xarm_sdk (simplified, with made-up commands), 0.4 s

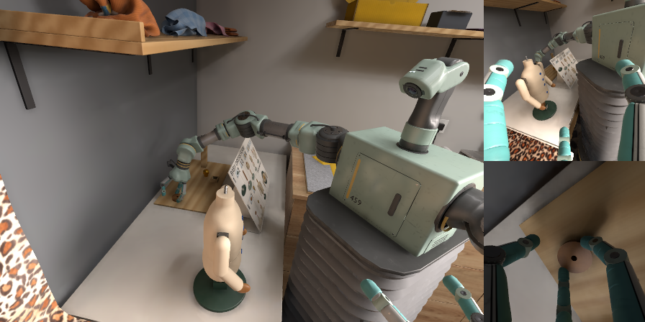R 450 -676 34, 27 -5 -96, -95 17 -28, 62, tips 0 -46 146, 31 17 152, -32 17 152. L 353 214 405, -28 -96 -7, -90 23 37, 142, tips 0 82 147, 71 -41 147, -71 -41 147. Base. Camera 670 281 731, -45 -76 -47, -88 47 8
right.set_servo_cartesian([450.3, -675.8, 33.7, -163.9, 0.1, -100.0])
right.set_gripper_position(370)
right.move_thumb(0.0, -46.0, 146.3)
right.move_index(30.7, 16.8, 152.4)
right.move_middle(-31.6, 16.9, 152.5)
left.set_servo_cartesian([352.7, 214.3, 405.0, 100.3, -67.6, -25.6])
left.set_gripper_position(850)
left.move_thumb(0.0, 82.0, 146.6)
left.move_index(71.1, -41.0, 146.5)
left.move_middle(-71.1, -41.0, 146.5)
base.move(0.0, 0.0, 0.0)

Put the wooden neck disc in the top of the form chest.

right.set_servo_cartesian([450.5, -667.3, 51.9, -164.0, 0.0, -98.5])
right.set_gripper_position(282)
right.move_thumb(0.0, -45.3, 146.5)
right.move_index(20.9, 16.6, 151.9)
right.move_middle(-22.6, 16.4, 152.0)
left.set_servo_cartesian([353.6, 213.4, 405.0, 100.3, -67.6, -25.7])
base.move(0.0, -0.1, 0.0)
